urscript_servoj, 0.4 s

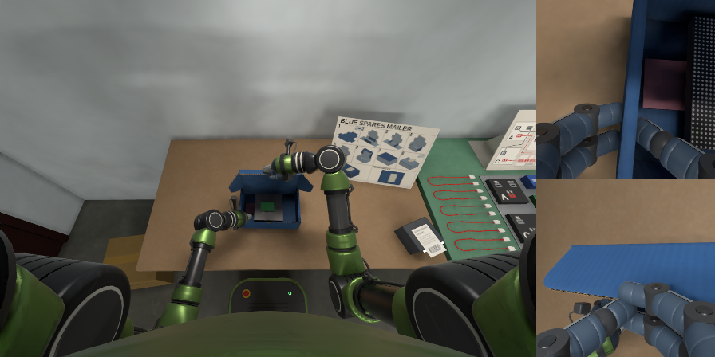R joints -9 0 121 61 -88 106, 483 -10 1134, 28 42 -86, 11 -91 -40, 0, tips 0 -1 143, 12 3 144, -12 2 145. L joints -7 -19 103 43 -61 73, 426 120 886, 44 0 -90, 0 -100 0, 4, tips 0 12 144, 12 -9 145, -12 -9 145. Torso joints 782. Base. Head 0 60. Camera 97 0 1771, 50 0 -87, 0 -100 0
servoj([-0.1522, 0.0080, 2.1166, 1.0612, -1.5439, 1.8581]) # right
rq_move(255) # right
set_thumb([0.000, -0.001, 0.143]) # right
set_index([0.012, 0.003, 0.144]) # right
set_middle([-0.012, 0.002, 0.145]) # right
servoj([-0.1190, -0.3367, 1.8064, 0.7521, -1.0710, 1.2812]) # left
rq_move(248) # left
set_thumb([0.000, 0.012, 0.144]) # left
set_index([0.012, -0.009, 0.145]) # left
set_middle([-0.012, -0.009, 0.145]) # left
set_torso([0.782])
set_base([0.000, 0.000, 0.0000])
set_head([-0.0015, 1.0487])

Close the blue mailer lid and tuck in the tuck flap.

servoj([-0.1679, -0.0956, 2.1208, 1.0467, -1.4391, 1.6742]) # right
rq_move(254) # right
set_thumb([0.000, 0.017, 0.132]) # right
set_index([0.012, -0.008, 0.138]) # right
set_middle([-0.012, -0.013, 0.137]) # right
servoj([-0.1163, -0.3328, 1.7933, 0.7541, -1.0678, 1.2774]) # left
rq_move(254) # left
set_thumb([0.000, -0.006, 0.136]) # left
set_index([0.012, 0.008, 0.137]) # left
set_middle([-0.012, 0.007, 0.138]) # left
set_base([0.000, 0.000, -0.0001])
